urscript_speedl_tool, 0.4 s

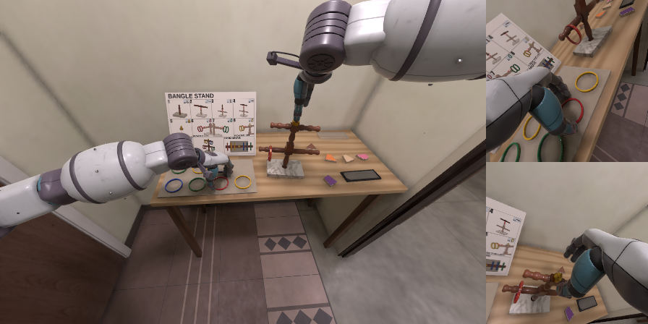R 192 249 517, 6 99 14, 39 -16 91, 68, tips 21 14 153, 34 102 154, 9 102 154. L -95 520 434, 0 100 0, -56 0 -83, 68, tips 21 -14 153, 34 -102 154, 9 -102 154. Base. Camera 554, 0 70 72, 100 0 0

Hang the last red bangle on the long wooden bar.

speedl(in_tool([0.000, 0.000, 0.000, 0.00, 0.00, 0.00]), a=5) # right
rq_move(109) # right
set_thumb([0.000, 0.000, 0.000]) # right
set_index([0.000, 0.000, 0.000]) # right
set_middle([0.000, 0.000, 0.000]) # right
speedl(in_tool([0.001, -0.001, 0.002, 0.00, 0.00, 0.00]), a=5) # left
rq_move(126) # left
set_thumb([0.000, 0.000, 0.000]) # left
set_index([0.000, 0.025, 0.000]) # left
set_middle([0.000, 0.021, 0.000]) # left
set_base([0.000, 0.000, 0.000])
